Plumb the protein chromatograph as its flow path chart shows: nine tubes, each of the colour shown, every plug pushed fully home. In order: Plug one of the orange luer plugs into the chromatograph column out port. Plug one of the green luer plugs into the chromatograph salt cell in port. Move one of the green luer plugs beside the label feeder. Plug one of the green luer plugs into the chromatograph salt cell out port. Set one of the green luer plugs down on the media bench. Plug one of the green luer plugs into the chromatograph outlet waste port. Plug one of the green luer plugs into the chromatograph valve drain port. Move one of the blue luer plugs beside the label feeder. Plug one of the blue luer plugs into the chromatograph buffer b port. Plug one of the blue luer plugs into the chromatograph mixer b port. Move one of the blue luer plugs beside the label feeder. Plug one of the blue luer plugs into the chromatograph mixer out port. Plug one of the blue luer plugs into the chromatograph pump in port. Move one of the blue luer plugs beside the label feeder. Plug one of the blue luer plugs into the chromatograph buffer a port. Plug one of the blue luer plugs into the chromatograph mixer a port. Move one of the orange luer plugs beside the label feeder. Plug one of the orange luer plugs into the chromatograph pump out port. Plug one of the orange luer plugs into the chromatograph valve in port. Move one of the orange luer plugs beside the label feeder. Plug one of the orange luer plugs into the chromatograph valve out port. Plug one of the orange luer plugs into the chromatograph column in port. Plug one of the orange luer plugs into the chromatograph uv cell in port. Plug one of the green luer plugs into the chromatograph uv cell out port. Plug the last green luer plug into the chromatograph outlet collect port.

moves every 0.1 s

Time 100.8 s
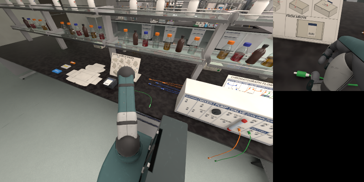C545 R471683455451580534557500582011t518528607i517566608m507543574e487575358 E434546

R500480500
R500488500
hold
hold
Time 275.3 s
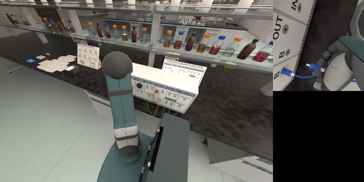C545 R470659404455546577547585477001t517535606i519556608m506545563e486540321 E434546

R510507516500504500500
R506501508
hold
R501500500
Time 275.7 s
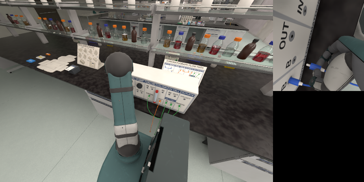C545 R473663409458546579544586474001t517535606i519556608m506545563e486542324 E434546

hold
hold
R502500505499500499500
R505499510497499498500
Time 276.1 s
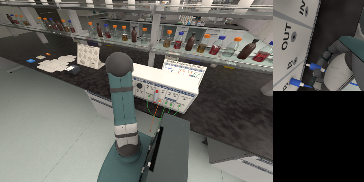C545 R474663410458546578545585473001t517535606i519556608m506545563e486542325 E434546

R506499511497499498500
R505500510
R504500507499499499500
R503500506
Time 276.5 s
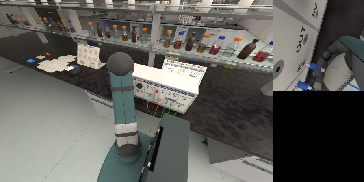C545 R476663414458550576547583471001t517535606i519556608m506545563e487543327 E434546

R502500503500500500500
hold
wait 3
R501499501
R501499502
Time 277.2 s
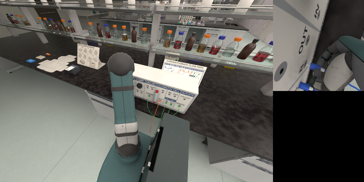C545 R476663415458550576547583471001t517535606i519556608m506545563e487543327 E434546

R501500503
R501500503
hold
R501500502
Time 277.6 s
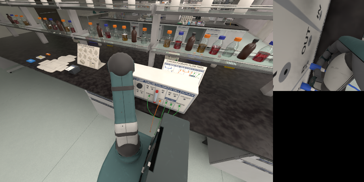C545 R476663416459550576547583471001t517535606i519556608m506545563e487544328 E434546

hold
hold
hold
hold
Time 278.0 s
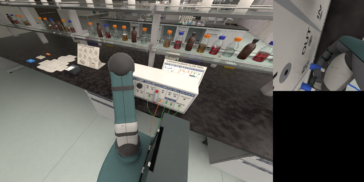C545 R477663416459550576547583471001t517535606i519556608m506545563e487544328 E434546

R501500502500500500500
R501500504
R502500505
R502500506
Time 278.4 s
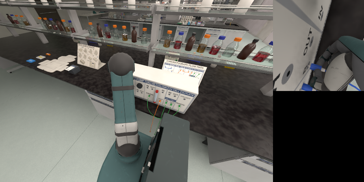C545 R477663417459550576547583471000t516535606i519556608m506545563e488544329 E434546

R502500507
R502500508
R502500509
R502499509500500500500
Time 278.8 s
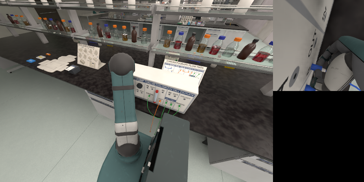C545 R478663418459550576548583471000t515535606i519556608m506545563e488545330 E434546

hold
hold
R500500504
R500501502501499500500t504513493i503487492
Rt502505498i501495498
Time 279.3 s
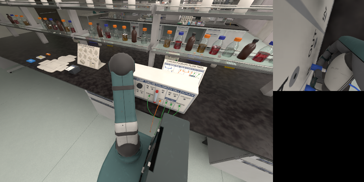C545 R478663418459550576548583472001t515535606i519556608m506545563e488545330 E434546

Rt500499500i500501500
Rt500496501i500503500
Rt500495501i499505500
Rt501492501i499509500m500499505
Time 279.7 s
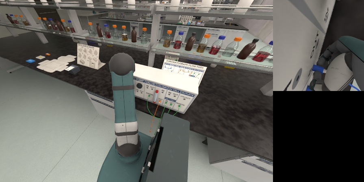C545 R478663418459550576548583472007t515530607i518560608m506545563e488545329 E434546

R498500500t502493501i499507500m500498507
Rt502499500m500498508
Rt502502499i500501500m500500506
Rm500501504
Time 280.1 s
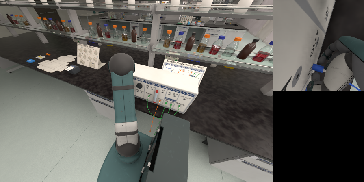C545 R478663418459550576548583472011t517528607i517566608m506543572e488545330 E434546

R500500499m500501503
R501498496
R502496492
R503493484
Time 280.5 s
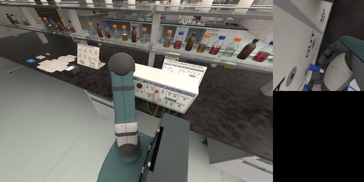C545 R478662416459550576548583472011t517528606i518566608m506543574e488544328 E434546

R502489476
R495479472501496499500
R486469472502490497500
R479463474504486496500
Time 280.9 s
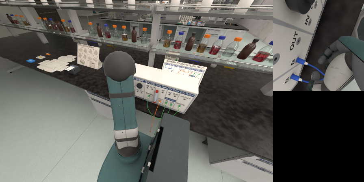C545 R475652404453549574553582479011t517528606i518566608m506543574e488537315 E434546

R475462477505485496500
R475467482505484495500
R477473487505483494500
R479480492505483493500
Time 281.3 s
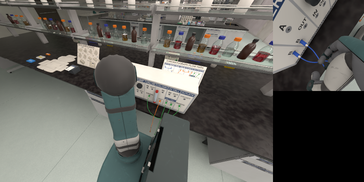C545 R465638397441548565562579499011t517528606i518566608m506543574e489532298 E434546

R481485495505483493500
R483489497506484493500
R484492499506484493500
R485494500506484492500
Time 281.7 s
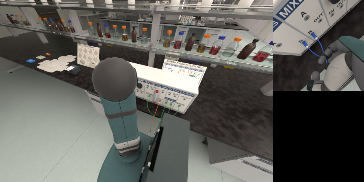C545 R458634395432550553568571521011t517528606i518566608m506543574e489532294 E434546

R486495501506484492500
R487496502507485492500
R488497502507485492500
R488499503506485491500
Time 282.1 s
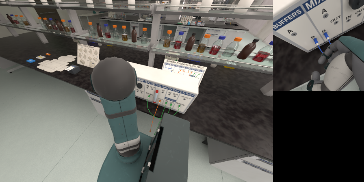C545 R454633396428553544569560540011t517528606i518566608m506543574e489532294 E434546

R488499504506485491500
R488500504507486491500
R488500504507486491500
R489500504507486491500
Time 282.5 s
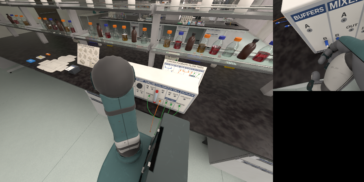C545 R448633397427561532564544562011t517528606i518566608m506543574e488532296 E434546

R489500504507486491500
R488500504507486491500
R488500504507486491500
R488500504507486490500
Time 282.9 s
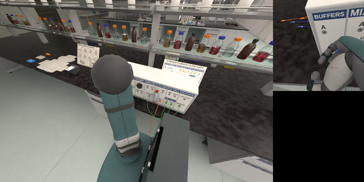C545 R444633399431568524555528579011t517528606i518566608m506543574e487533299 E434546

R488501504507486490500
R488500504508487490500
R488500503508487491500
R489500503508488491500
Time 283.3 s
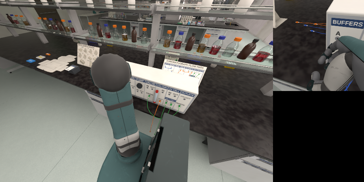C545 R439634400437575519541511591011t517528606i518566608m506543574e485533302 E434546

R490501503507489491500
R491500502506491493500
R493500501504493495500
R496500501502496497500
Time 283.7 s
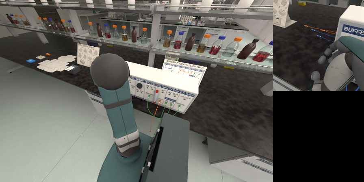C545 R436634401442580517530501595011t517528606i518566608m506543574e484534303 E434546

hold
hold
hold
B503500500
B511500500
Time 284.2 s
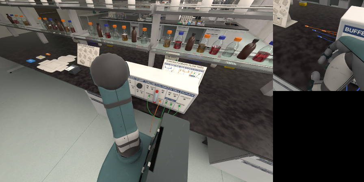C545 R436634401442580517529501596011t517528606i518566608m506543574e484534304 E434546

B523500501
B535500502
B546500502
B554500502
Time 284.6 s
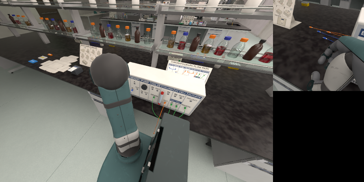C545 R436634401442580517530501596011t517528606i518566608m506543574e484534304 E434546

B560500502
B564500503
B566500503
B565500503
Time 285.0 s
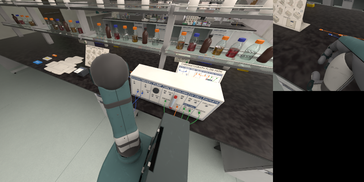C545 R436634401442580517530501596011t517528606i518566608m506543574e484534304 E434546

B561500502
B555500502
B547500502
B537500502
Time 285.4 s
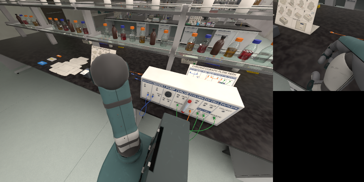C545 R436634401443580517530501596011t517528606i518566608m506543574e484534303 E434546

B526500501
B514500500
B507500500
B511500499
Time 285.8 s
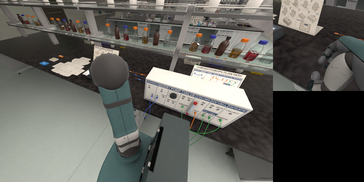C545 R436634401443580517530501596011t517528606i518566608m506543574e484534304 E434546

B523500499
B536500499
B547500499
B555500498
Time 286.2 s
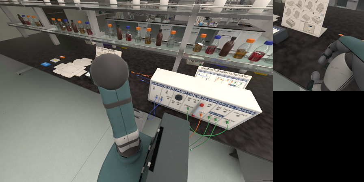C545 R436634401442580517530501596011t517528606i518566608m506543574e484534304 E434546

B561500498
B565500498
B566500498
B565500498
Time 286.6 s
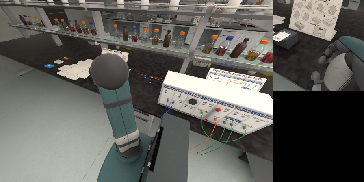C545 R436634401442580517530501596011t517528606i518566608m506543574e484534304 E434546

B561500498
B556500499
B547500499
B537500499
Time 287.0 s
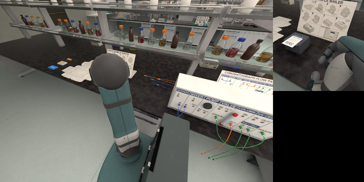C545 R436634401443580517530501596011t517528606i518566608m506543574e485534303 E434546

B525500499
B514500500
hold
hold
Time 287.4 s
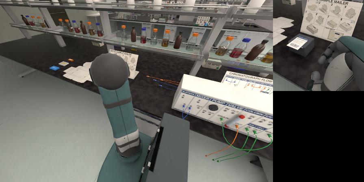C545 R436634401443580517530501596011t517528606i518566608m506543574e484534303 E434546

hold
hold
R502501501
R512502503500501498500
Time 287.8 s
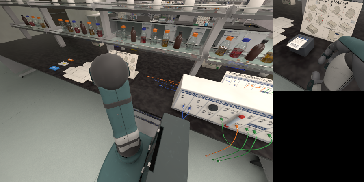C545 R436634401443580517530501595011t517528606i518566608m506543574e484534304 E434546

R524505507500503496500
R536507511500504495500
R545509514500505493500
R550510516499505492500
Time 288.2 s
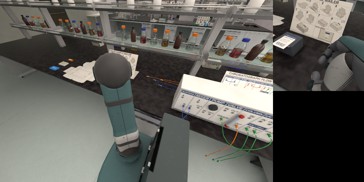C545 R447637405448583520534499594011t517528606i518566608m506543574e486534306 E434546

R552510516499506492500
R553510516499506493500
R555511516499505492500
R555511517498505492500
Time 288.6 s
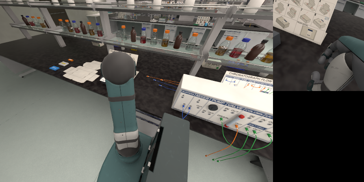C545 R469641411459588522541496591011t517528606i518566608m506543574e489536311 E434546

R555511517498505493500
R554510516498505493500
R554510516497504493500
R555511516497503493500
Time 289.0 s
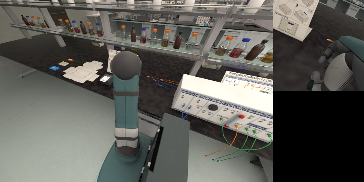C545 R493646419471593521547495588011t517528606i518566608m506543574e494539319 E434546

R555511516497503493500
R555511516497503493500
R555510516497502494500
R554511516496502494500
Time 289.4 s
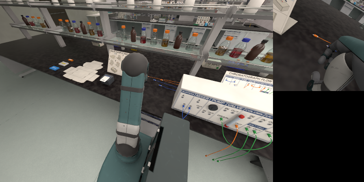C545 R516651427480597517550495587011t517528606i518566608m506543574e501544327 E434546

R554511516496502494500
R554511516496501494500
R554510515496501494500
R553510515496500495500
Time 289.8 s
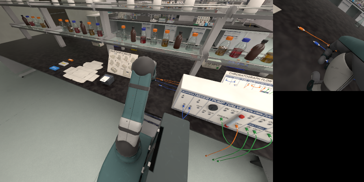C545 R538656433488599511551497586011t517528606i518566608m506543574e510551335 E434546

R553511516496500495500
R552513517497499495500
R551515517497499495500
R547521519497499496500
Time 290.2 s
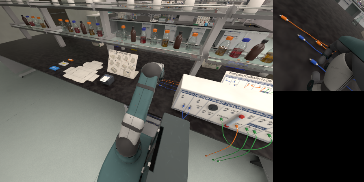C545 R560662441495600504550499587011t517528606i518566608m506543574e520563344 E434546

R542527521497499497500
R532533522498499498500
R523535521
R514530516
